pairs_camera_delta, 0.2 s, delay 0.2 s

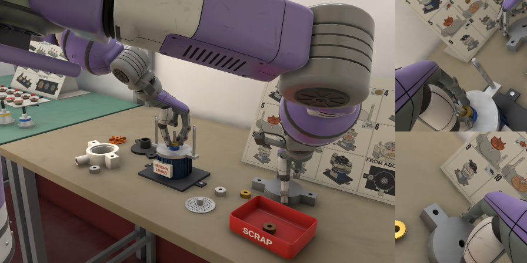R 203 135 823, -2 94 34, 19 -33 93, 96, tips 15 -11 123, 23 100 126, 6 106 125, -10 40 66. L -60 22 883, -3 94 34, -83 17 -53, 14, tips 16 -32 125, 24 -62 125, 6 -60 124, -10 -43 56. Base. Camera 416, 3 -94 -33

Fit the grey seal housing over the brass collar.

R: position x=+0 y=+0 z=+0 grip=-8 thumb thumb_x=+0 thumb_y=+5 thumb_z=+1 index index_x=+0 index_y=+3 index_z=-1 middle middle_x=+0 middle_y=-9 middle_z=+0 ring ring_x=+0 ring_y=+0 ring_z=+0 | L: position x=-1 y=+1 z=+0 rotation rx=-0.1 ry=+0.0 rz=+0.1 grip=+4 thumb thumb_x=+0 thumb_y=+2 thumb_z=+0 index index_x=+0 index_y=-3 index_z=+0 middle middle_x=+0 middle_y=-2 middle_z=+0 ring ring_x=+0 ring_y=+0 ring_z=+0
